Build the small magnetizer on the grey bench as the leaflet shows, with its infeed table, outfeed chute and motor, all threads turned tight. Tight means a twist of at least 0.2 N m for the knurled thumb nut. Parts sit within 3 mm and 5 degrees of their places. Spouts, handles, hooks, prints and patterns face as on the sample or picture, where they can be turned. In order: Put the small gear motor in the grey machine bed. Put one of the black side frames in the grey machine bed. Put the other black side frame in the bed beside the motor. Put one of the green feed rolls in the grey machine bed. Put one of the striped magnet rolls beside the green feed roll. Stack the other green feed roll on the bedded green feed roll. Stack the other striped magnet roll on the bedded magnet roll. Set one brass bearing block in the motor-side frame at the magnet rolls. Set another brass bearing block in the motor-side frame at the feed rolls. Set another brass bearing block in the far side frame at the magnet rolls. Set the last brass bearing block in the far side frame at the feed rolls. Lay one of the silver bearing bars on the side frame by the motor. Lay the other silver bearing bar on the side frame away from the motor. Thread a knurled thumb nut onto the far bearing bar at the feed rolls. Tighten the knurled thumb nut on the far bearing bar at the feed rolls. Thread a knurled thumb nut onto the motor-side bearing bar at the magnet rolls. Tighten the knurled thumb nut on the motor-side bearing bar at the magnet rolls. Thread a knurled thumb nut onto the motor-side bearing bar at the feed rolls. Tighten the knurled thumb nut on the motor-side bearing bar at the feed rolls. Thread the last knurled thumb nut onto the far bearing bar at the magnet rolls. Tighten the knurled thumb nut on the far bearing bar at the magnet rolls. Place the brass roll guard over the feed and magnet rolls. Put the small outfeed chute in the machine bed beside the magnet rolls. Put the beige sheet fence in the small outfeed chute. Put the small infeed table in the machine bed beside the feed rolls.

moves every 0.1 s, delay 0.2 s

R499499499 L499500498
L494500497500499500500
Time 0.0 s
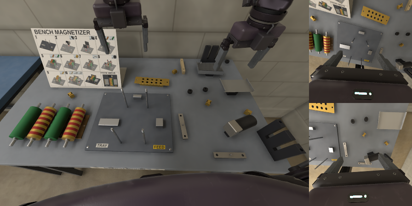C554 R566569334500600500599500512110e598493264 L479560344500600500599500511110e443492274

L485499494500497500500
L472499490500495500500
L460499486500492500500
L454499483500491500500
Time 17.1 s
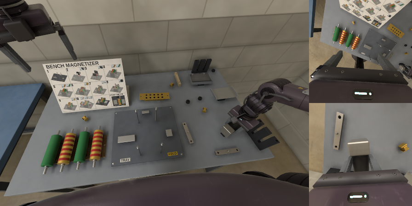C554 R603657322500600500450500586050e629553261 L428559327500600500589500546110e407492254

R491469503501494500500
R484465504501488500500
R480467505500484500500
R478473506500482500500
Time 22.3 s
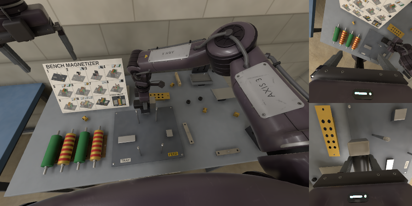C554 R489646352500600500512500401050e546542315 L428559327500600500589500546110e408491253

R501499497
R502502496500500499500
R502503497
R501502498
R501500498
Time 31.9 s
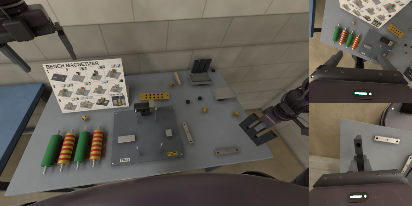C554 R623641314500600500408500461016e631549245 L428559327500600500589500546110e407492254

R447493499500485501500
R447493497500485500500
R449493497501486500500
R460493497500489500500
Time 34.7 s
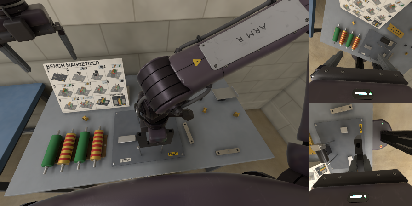C554 R503614293500600500512500401016e569513305 L428559327500600500589500546110e408491253

hold
hold
R501498499
hold
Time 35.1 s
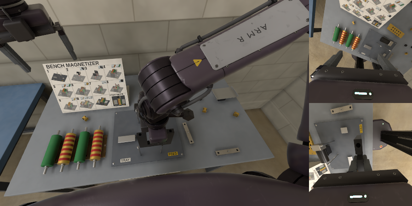C554 R503613293500600500512500401016e569513305 L428559327500600500589500546110e408491253

hold
R495499498
R488500497
R487502497
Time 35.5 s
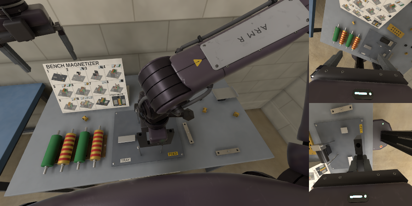C554 R502614293500600500512500401016e569513305 L428559327500600500589500546110e408491253

R491503498
R497504499
R501505499
hold
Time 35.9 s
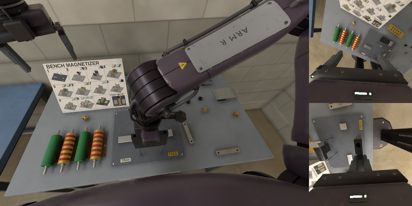C554 R498615292500600500512500401016e564514307 L428559327500600500589500546110e408491253

hold
hold
hold
hold
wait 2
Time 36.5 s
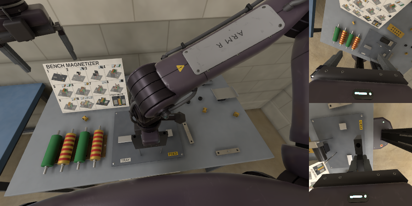C554 R498617292500600500512500401016e563515307 L428559327500600500589500546110e408491253

hold
R501503498
R501508498
R502506500
R503502501
R501500498
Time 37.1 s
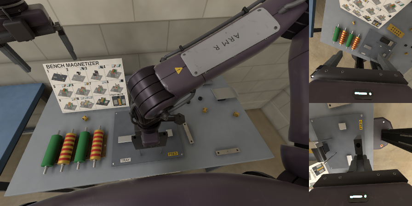C554 R498619292500600500512500401016e562516308 L428559327500600500589500546110e408491253

R500500495
R501499496
R503499498
R501499500
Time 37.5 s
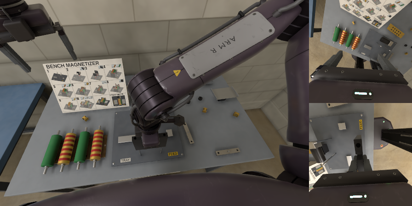C554 R498620292500600500512500401016e562517308 L428559327500600500589500546110e408491253

R499499501
R500500500
R502500498
hold
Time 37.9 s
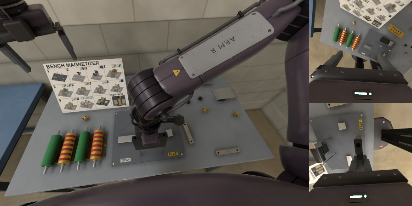C554 R498620292500600500512500401016e562517309 L428559327500600500589500546110e408491253

hold
hold
R501507499
R501518499
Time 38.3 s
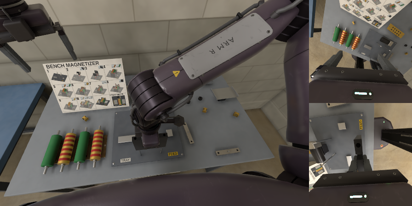C554 R498621292500600500512500401016e562517308 L428559327500600500589500546110e408491253

R501527499
R501531499e488516507
R501533499
R501532499
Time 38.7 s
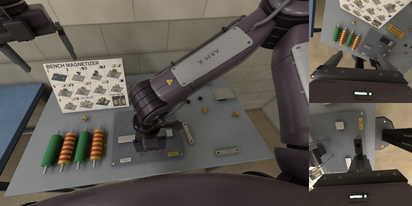C554 R498631292500600500512500401016e559522311 L428559327500600500589500546110e408491253

R502532498
R502530499
R501523499
R501514499
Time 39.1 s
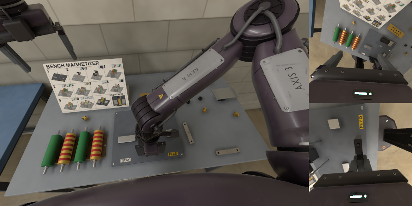C554 R498644292500600500512500401016e553531314 L428559327500600500589500546110e408491253

R501505499
hold
R501498499
hold
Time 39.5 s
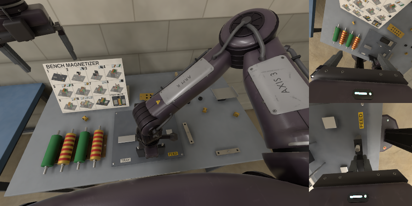C554 R498652292500600500512500401016e551537315 L428559327500600500589500546110e408491253

R501500499500500500511
hold
hold
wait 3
R501498499
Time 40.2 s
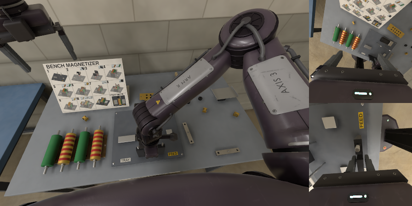C554 R498652292500600500512500401027e551537315 L428559327500600500589500546110e408491253

R501490499
R502480499
R502470499
R503464499
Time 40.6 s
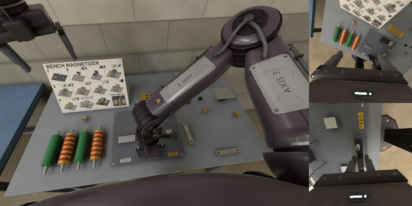C554 R498650292500600500512500401027e551536315 L428559327500600500589500546110e408491253

R511463502
R522467505500499500500
R534478510e541481489
R542492513500499500500
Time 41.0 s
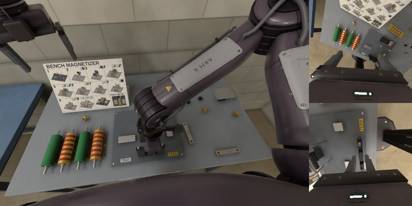C554 R500636293500600500512500401027e558526313 L428559327500600500589500546110e408491253

R542508513
R537520512500501500500
R528521509
R518516506e516514499
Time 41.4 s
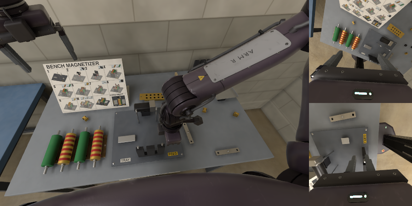C554 R517634299500600500513500401027e577522308 L428559327500600500589500546110e408491254

R508508502e508510500
hold
R500499499
hold
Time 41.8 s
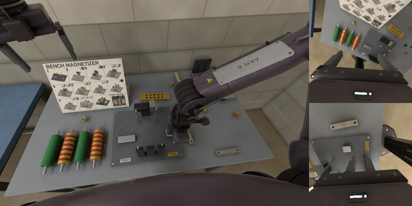C554 R524639301500600500513500401027e585527307 L428559327500600500589500546110e408491253

hold
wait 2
R500499500
hold
hold
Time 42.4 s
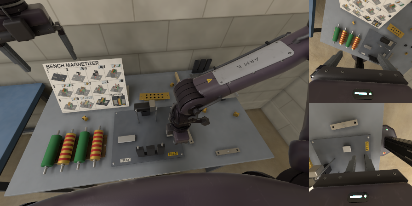C554 R524639301500600500513500401027e585527307 L428559327500600500589500546110e408491253

R500500499
hold
B502497504
B507489515
B515478530
B522468544
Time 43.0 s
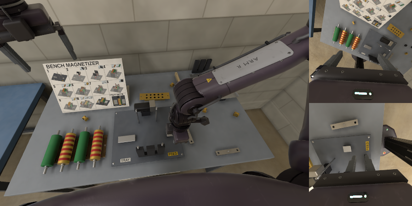C554 R524639302500600500513500401027e585527308 L428559327500600500589500546110e408491254

R504501502 B529460556
B533454564
B535451567
B535452567
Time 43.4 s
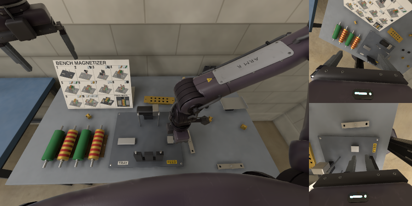C554 R525639303500600500513500401027e586527309 L429559328500600500589500546110e409491255

B533456564
B528462555
B522469544
B515479530
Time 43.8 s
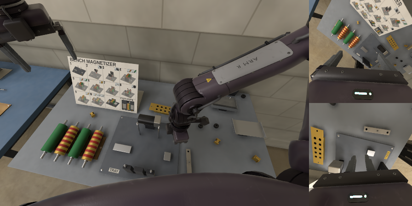C554 R524639302500600500513500401027e583527307 L428559327500600500589500546110e407491253

B507490515
hold
hold
hold
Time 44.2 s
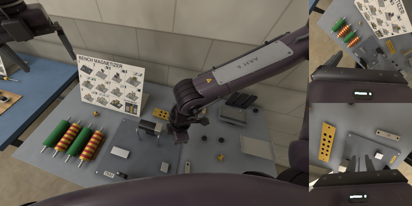C554 R524639301500600500513500401027e583527306 L428559326500600500589500546110e406491251

R501500500500501500500
hold
hold
hold
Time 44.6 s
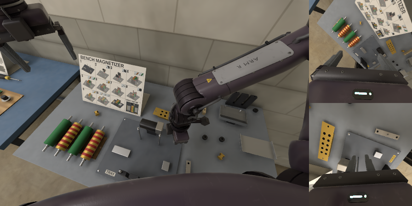C554 R524639302500600500512500401027e585527308 L428559327500600500589500546110e409491254

R500499498
hold
L500500498500500500460
R500500499500514500500e507513502 L496506499500501500460
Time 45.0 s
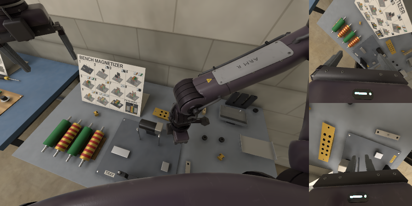C554 R524639301500600500512500401027e584527307 L428559327500600500589500546110e408491253

R501500500500534500500 L491514498500504500460
R501500500500545500500 L483525497500507500500
R500499499500547500500 L476534495500509500467
R499499498500548500500 L471540494500510500500
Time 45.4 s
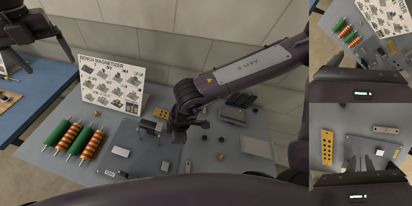C554 R524639301500600500496500400027e587531308 L427561327500600500590500544102e406493253

R499500498500548500500 L470542494500510500500
R500500499500547500500 L471542494500510500500
R501500499500547500500e501505500 L472541495501511500500
R501500499500548500500 L472541495501511501500
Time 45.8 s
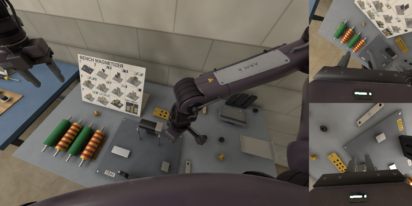C554 R524639301500600500424500435027e589536308 L414579325500600500596500529061e396501252

R501499499500547500540 L471541494500510501500
R507498502501535500540 L471541495500510500500
R515497506501520500540 L471542495500511500500
R525496512501514500540 L472541495500511501500
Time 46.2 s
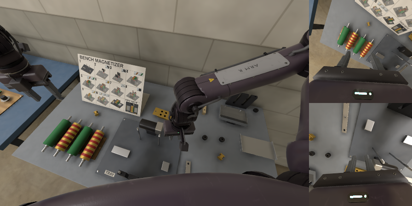C554 R524639302500600500400500501027e591538308 L401598324500600500599500513061e385513252

R535495517501514499540e530497480 L473540495501510501500
R541493520501516499529e534497474 L473541495501510500500e487532500
R542493521502518500500e534501471 L472542495500511500500e489535501
R541493522502518500500e531504470 L472543494500511501500e492532502
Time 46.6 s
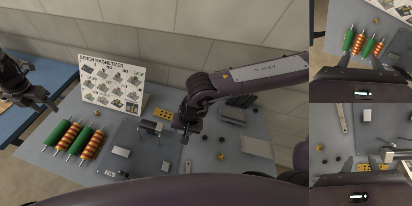C554 R535638307500600501404500528054e602539301 L388617322500600500600500497061e379526251

R541493522502517500500e526504472 L474542496501511501500e495529502
R541493522502518500500 L476543496501510500500e497527505
R542493521502518500500 L479544496500510500500e499523507
R542493521502518500500 L485538497500508501500e500521508
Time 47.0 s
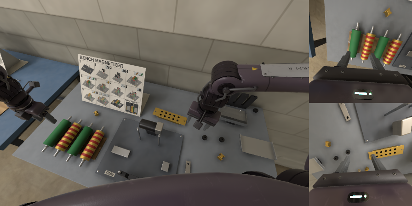C554 R552635317501600504415499553067e616540288 L376636320500600500598500480061e374540251

R541493521502518500500 L492527498501504501500e501517506
R541493521502517500500 L497515498501501500500e501508504
R542493521502517500500 Le501503503
R542492521502518501500 L501499499
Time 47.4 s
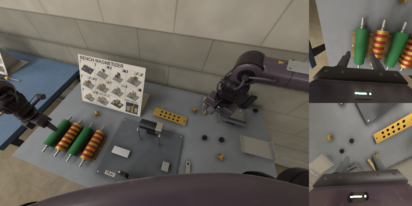C554 R570632327502600506433497574069e623543276 L368653319500600500595500470061e374550253

R541492521502518501500
R541493522502518500500
R540494522502518501500
R540495522502517501500
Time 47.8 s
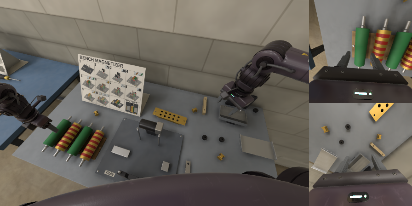C554 R589628336502600508455494589069e626545270 L368654319500600500595500469061e374550253

R541495522502517501500
R541495522503518501500e496494508
R540497522503518501500
R539500523503518501500
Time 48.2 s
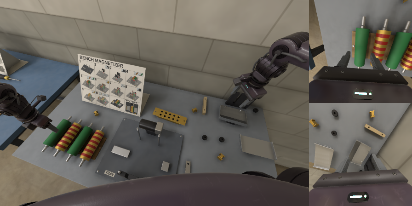C554 R607626346503599510481491598069e626545270 L368654319500600500595500469061e374550253

R538504523502517501500
R536511524502517501500
R532519524501517501500
R524521519501514501500
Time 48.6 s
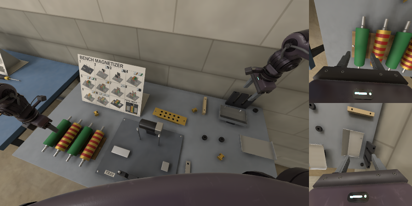C554 R624627357503599512509487599069e623544276 L368654319500600500595500470061e374550253

R515519512501509501500
R507512504501504500500
R502504500
hold
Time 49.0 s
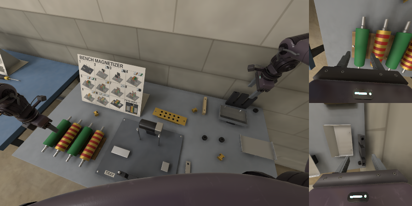C554 R635636365504599512529487595069e617546286 L368655319500600500595500470061e374550253

hold
hold
hold
L500500500
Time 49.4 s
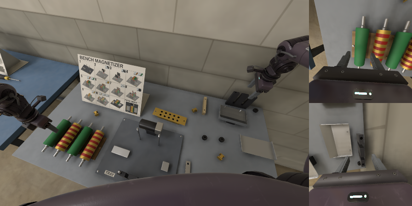C554 R636637366504599513530486595069e617547287 L368654319500600500595500470061e374550253

L501500501
hold
hold
hold
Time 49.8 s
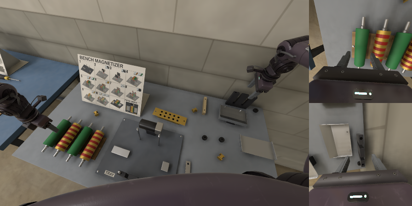C554 R636637366504599513530486595069e617547287 L368655320500600500595500469061e374550253

R499507500500501500500
R498516501
R498521500
R499522499
